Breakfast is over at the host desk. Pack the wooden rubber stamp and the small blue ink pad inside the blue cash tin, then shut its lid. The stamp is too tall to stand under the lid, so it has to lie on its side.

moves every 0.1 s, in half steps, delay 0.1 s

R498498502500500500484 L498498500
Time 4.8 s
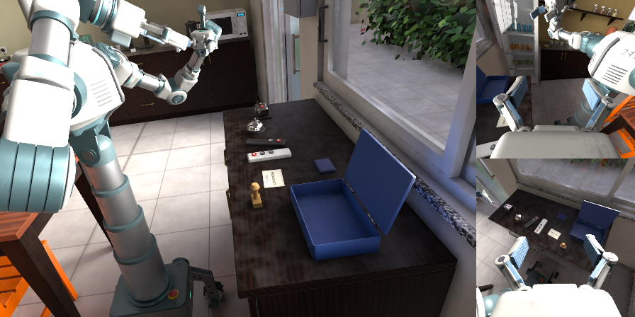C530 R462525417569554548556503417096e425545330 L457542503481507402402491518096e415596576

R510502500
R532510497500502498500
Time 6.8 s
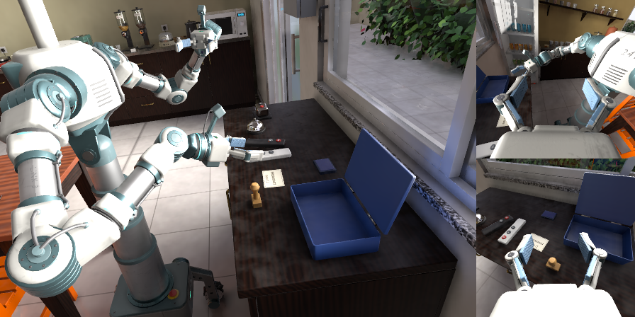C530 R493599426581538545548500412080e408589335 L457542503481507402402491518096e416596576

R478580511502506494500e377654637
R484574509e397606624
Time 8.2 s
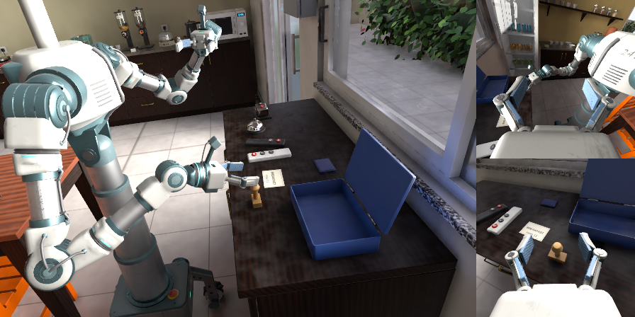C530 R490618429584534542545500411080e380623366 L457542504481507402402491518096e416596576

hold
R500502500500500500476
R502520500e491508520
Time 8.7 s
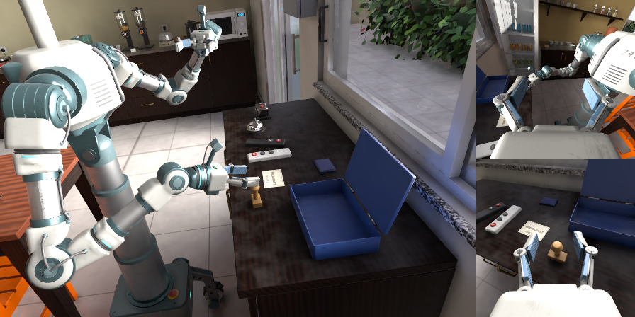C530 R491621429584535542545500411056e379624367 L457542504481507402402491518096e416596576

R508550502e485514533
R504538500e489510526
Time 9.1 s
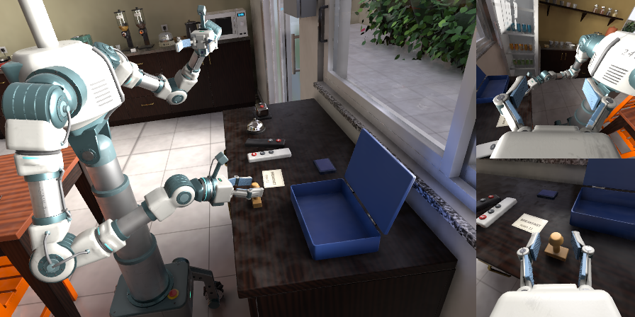C530 R492630430584534542545500411056e376626374 L457542504481507402402491518096e415596576

Re502502504
hold
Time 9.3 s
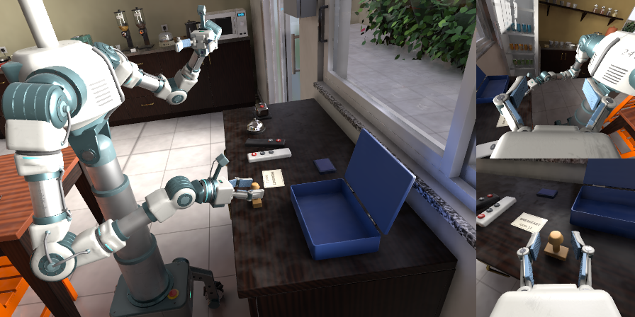C530 R493631430584534542545500411056e375627375 L457542504481507402402491518096e415596576

R498496500502500500460
hold
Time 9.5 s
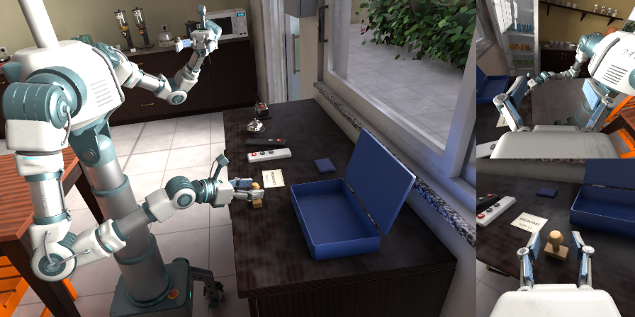C530 R493631430584534542545500411056e375627375 L457542504481507402402491518096e415596576

hold
hold
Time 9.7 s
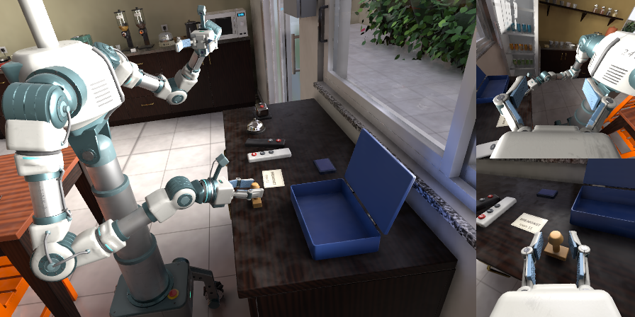C530 R493631430584534543545500411038e375627375 L457542504481507402402491518096e416596576

hold
hold
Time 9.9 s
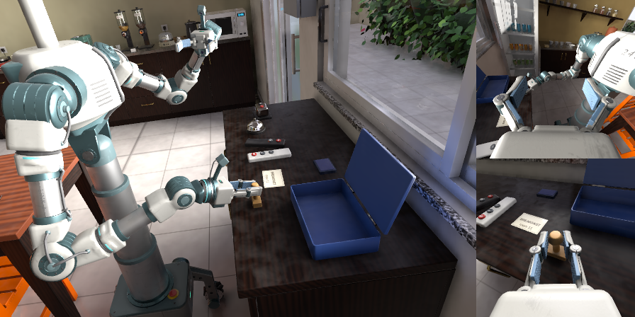C530 R493631430584534543545500411025e375627375 L457542504481507402402491518096e416596576

R500494498
R504482498502502504500e507508522
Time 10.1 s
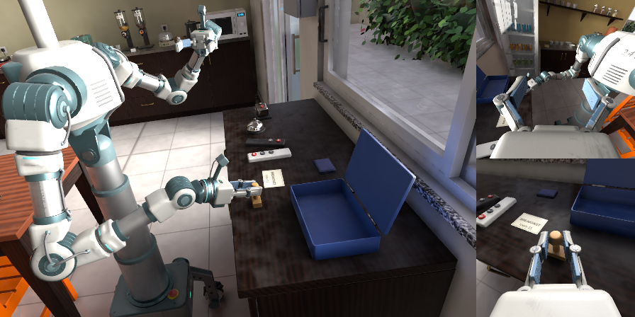C530 R493631430584534543545500411025e375627375 L457542504481507402402491518096e416596576

R510468496504506508500e514516543
R518462493505510514500e530516547
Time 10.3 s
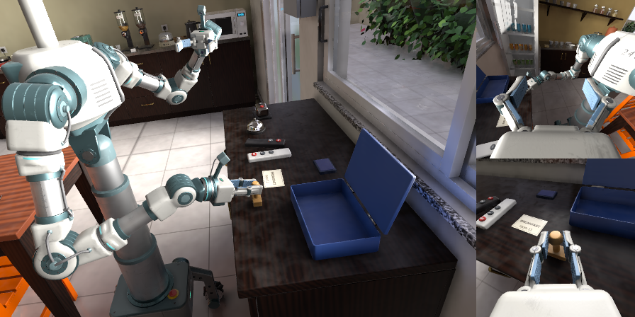C530 R494629430583536542544502410025e376627377 L457542504481507402402491518096e415596576

R524464491509512520500
R531468487511516524500
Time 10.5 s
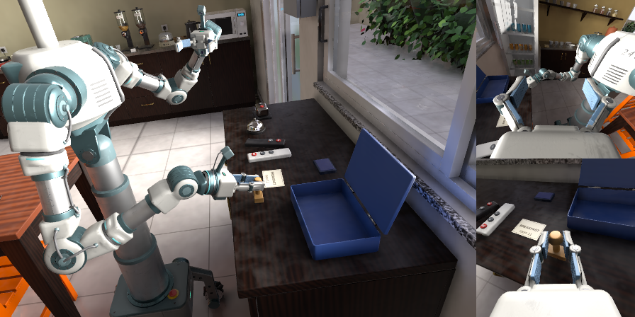C530 R496625429583539540540507409025e378629382 L457542504481507402402491518096e416596576

R533472485513520529500
R535474485513520531500e579500527
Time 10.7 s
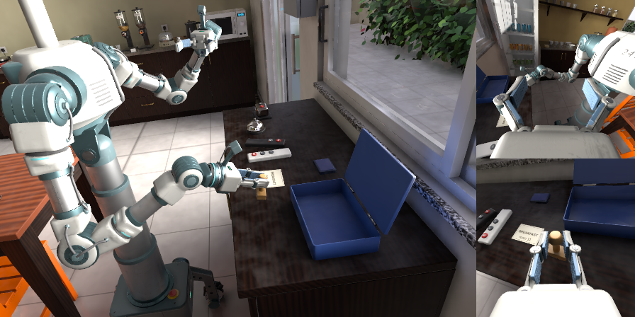C530 R500622427581546536533515407025e384630386 L457542504481507402402491518096e415596576

R535474487513520531500e583494521
R533474485513520531500
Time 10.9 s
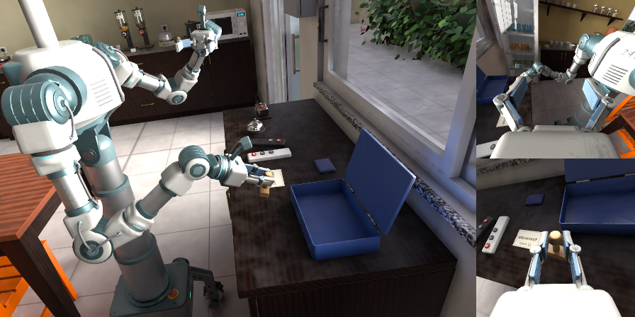C530 R504620426578553533524523406025e392630389 L457542504481507402402491518096e415596576

R533472485513520531500
R533474485513520531500e585476515
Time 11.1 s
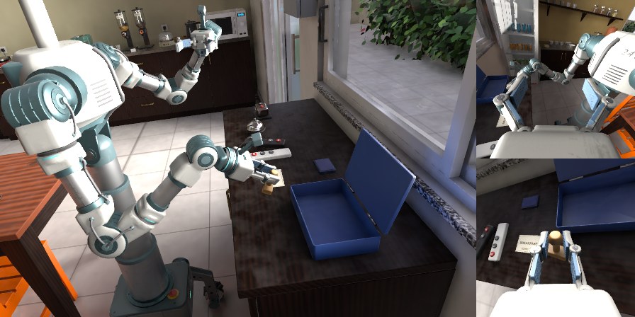C530 R507617425574560530514530406025e401629392 L457542504481507402402491518096e415596576

R533474487515520531500e587468487
R533478485515520531500e583460469
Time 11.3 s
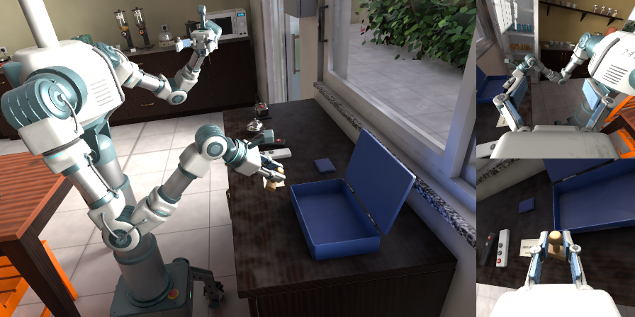C530 R511615423569567528503535407025e410627394 L457542504481507402402491518096e415596576

R533484485513518531500e575456463
R531492485513518531500e567456465
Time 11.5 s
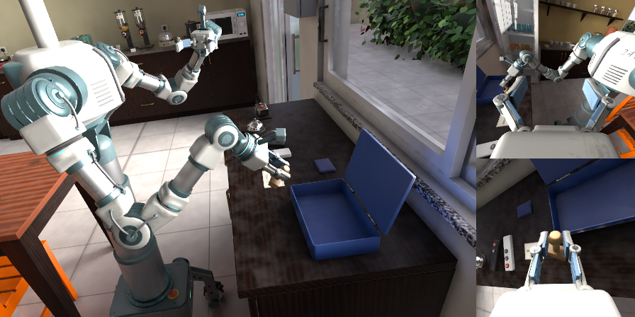C530 R515613422563573526492540409025e419623391 L457542504481507402402491518096e415596576

R527500485513520529500e557458468
R527508487515520529500e551458470
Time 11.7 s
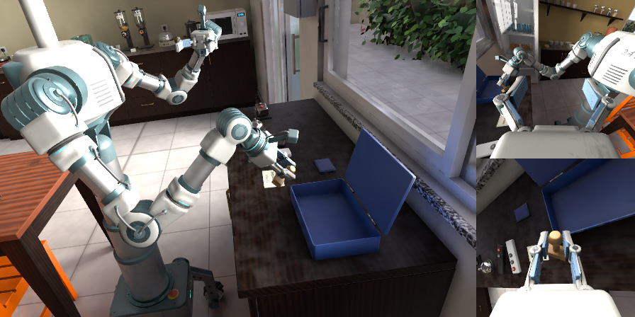C530 R519613421556579526481542411025e426618387 L457542504481507402402491518096e415596576

R526512489515518531500e547456472
R526512489515518531500e547454476
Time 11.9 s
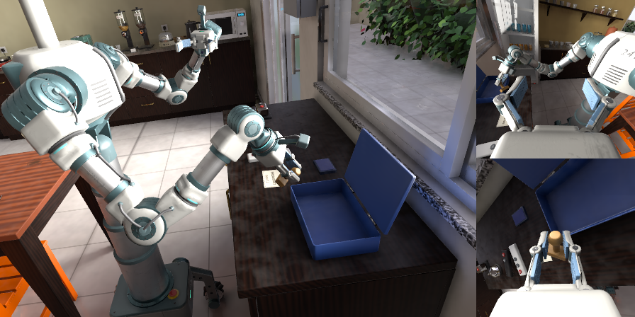C530 R522615419548584526469544416025e431614384 L457542504481507402402491518096e415596576

R526512489513520529500e543452478
R526512489513520529500e540456490
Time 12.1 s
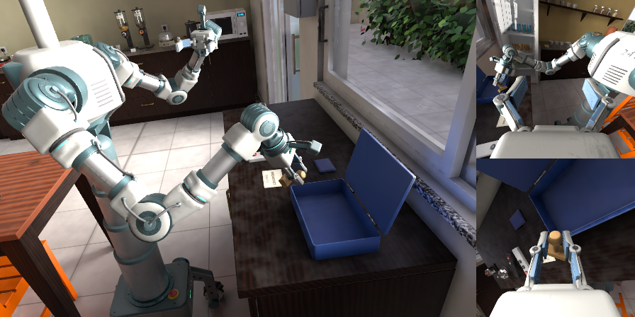C530 R525617419540587527458544420025e436609381 L457542504481507402402491518096e415596576

R524512489515520529500e540458498
R524514489515520531500e540458504
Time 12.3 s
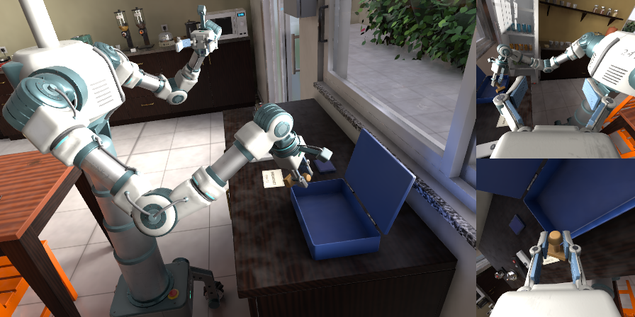C530 R528618417533590529448542426025e441604379 L457542504481507402402491518096e415596576

R526512489513520531500
R526512491513518529500
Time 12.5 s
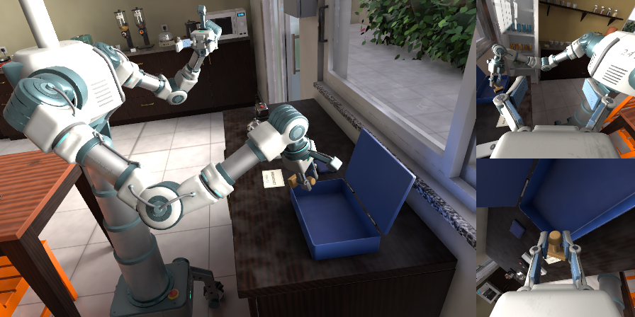C530 R531621416524592531437539433025e445600379 L457542504481507402402491518096e415596576

R526512491513518529500
R524512491513518527500
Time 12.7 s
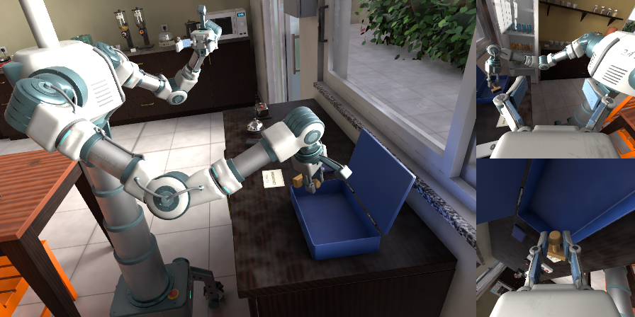C530 R534622415516593535429535439025e449595382 L457542504481507402402491518096e415596576

R520508493511518522500
R516506495507514518500
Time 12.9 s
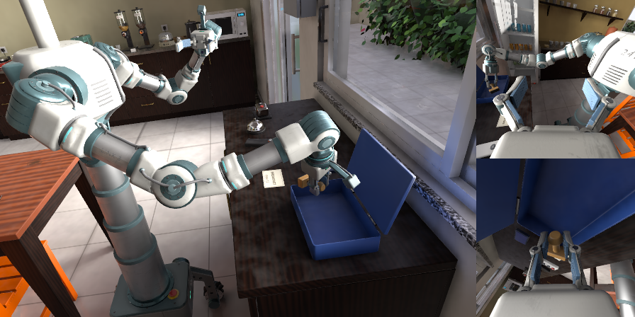C530 R537624414508592538421530446025e453590385 L457542504481507402402491518096e415596576

R510504494505510514500
hold
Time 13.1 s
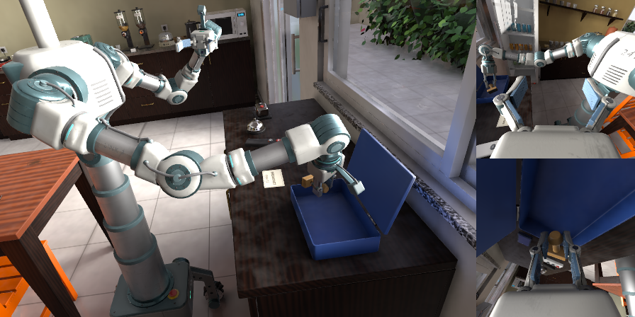C530 R539625413504591540417526450025e457586387 L457542504481507402402491518096e415596576

hold
hold
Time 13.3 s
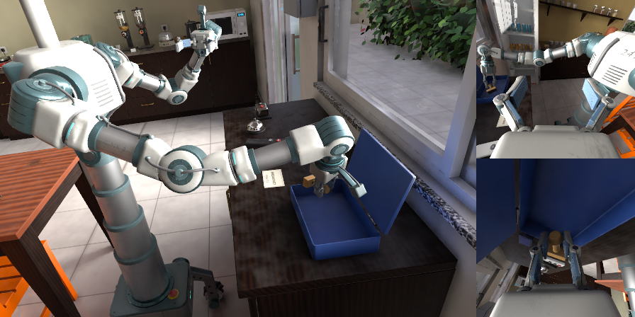C530 R540625413503591541416525452025e458583388 L457542504481507402402491518096e415596576

hold
hold
hold
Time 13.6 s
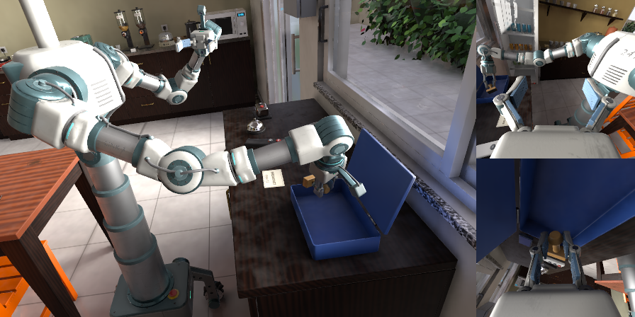C530 R540625413503591541416525452025e458584388 L457542504481507402402491518096e415596576

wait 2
R494512498
R494526498500502500500
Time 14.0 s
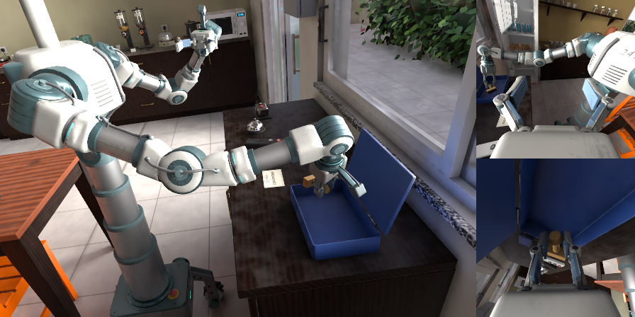C530 R540625413503591541416525452025e458584388 L457542504481507402402491518096e415596576

R494540498
R496546498500502500500
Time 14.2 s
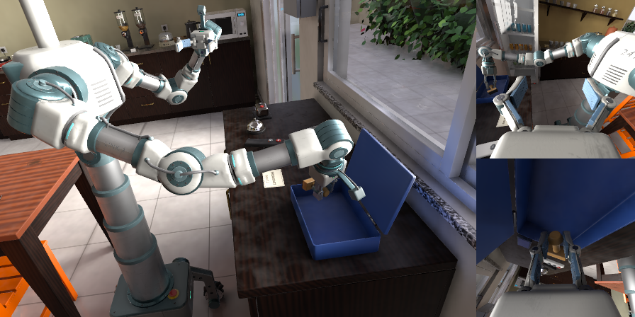C530 R539628413503591541416524452025e457585388 L457542504481507402402491518096e415596576

R496544498
R496536498
